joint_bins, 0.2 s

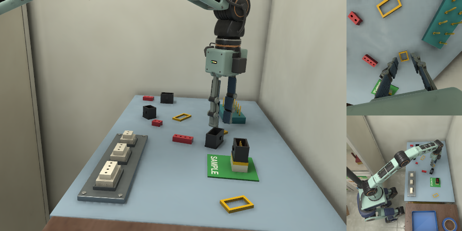R joints -7 56 8 53 -7 71 -100, 679 117 45, 0 0 -100, 92 40 0, 45. Torso joints 236. Base. Camera 306 -566 301, 31 90 -32, 95 -31 4

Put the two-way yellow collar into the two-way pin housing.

128 129 128 132 128 123 128 83 128 128 128 128
